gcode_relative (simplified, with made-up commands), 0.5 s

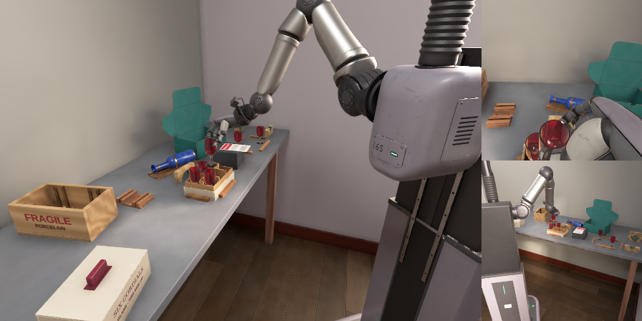R 418 -407 182, 61 23 -76, 36 -93 0, 22, tips 13 15 104, 12 62 105, 5 38 53, -9 36 47. Base. Camera 560 419 468, -26 -88 -39, -96 28 0

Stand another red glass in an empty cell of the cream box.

G91 G1 X-6.3 Y-7.5 Z-21.9 A-0.1 B0.1 C0.4 S7.2
